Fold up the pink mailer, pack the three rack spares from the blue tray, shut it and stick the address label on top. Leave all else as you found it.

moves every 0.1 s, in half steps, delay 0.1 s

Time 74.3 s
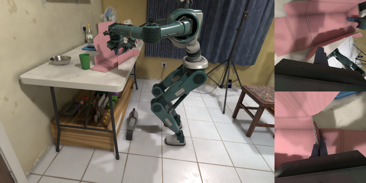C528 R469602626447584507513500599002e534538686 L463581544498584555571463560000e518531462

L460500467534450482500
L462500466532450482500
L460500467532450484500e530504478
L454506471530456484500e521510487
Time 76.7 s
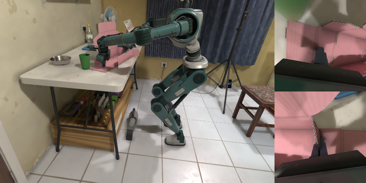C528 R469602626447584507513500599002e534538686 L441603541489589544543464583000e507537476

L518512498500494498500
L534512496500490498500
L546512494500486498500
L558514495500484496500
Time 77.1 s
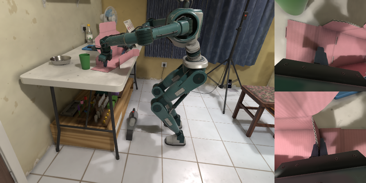C528 R469602626446584507513500599002e534538686 L446603540485589543537465586000e511535471

L564514494502482496500
L562514496502484496500e530488464
L556514497500484496500
L544514501500488496500
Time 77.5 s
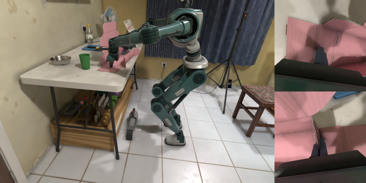C528 R469603626447584507513500599002e534538686 L457603539480589541527465590000e517533463

L532512500500492496500
L520502502
L512488501500502498500
L510468501494512501500
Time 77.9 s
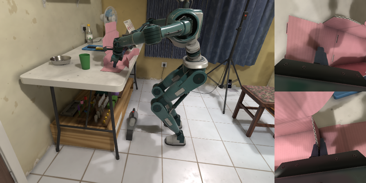C528 R469603626447584507513500599002e534538686 L461602539479589540524465591000e519532461

L512448501487520506512
L520440502479532511500
L524440501473544513500
L529442503470550516500
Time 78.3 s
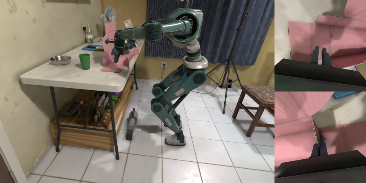C528 R469603626447584507513500599002e534538686 L465590538481593532546480586012e519526461

L533444504468552516500e491462511
L539458507469552514500e491466511
L548472510473554511500e495474507
L556488515475556507500
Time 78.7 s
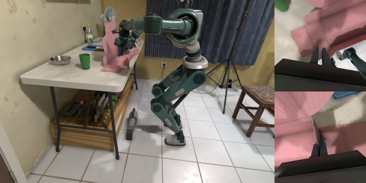C528 R469603626447584507513500599002e534538686 L474580540480596519577504563012e518520462

L560498517477556507500
L565502518476558505500
L565500518476560505500
L563500519476558505500
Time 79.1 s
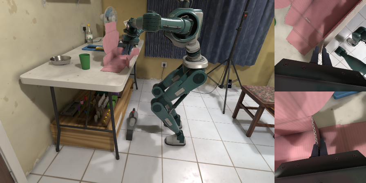C528 R469603626447584507513500599002e534538686 L488580543481598510596516523012e515517465

L558500517478552505500e481480526
L546500515482542504500
L531500510486530504500
L515502504492516501500
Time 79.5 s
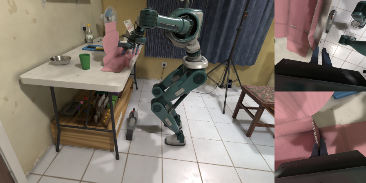C528 R469603626447584507513500599002e534538686 L498579546479598503597521489012e512514470

L504502502
hold
hold
R504522500 L493518495502502500500
R504524500 L484536488500504502500
